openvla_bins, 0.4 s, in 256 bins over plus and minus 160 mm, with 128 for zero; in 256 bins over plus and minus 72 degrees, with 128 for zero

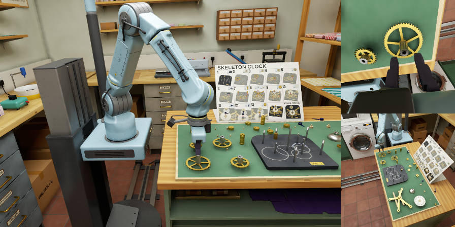R 94 114 782, 4 92 38, -4 38 -92, 28. Base. Camera 482, -5 -92 -38

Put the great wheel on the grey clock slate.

129 137 131 128 128 128 98 128 128 128
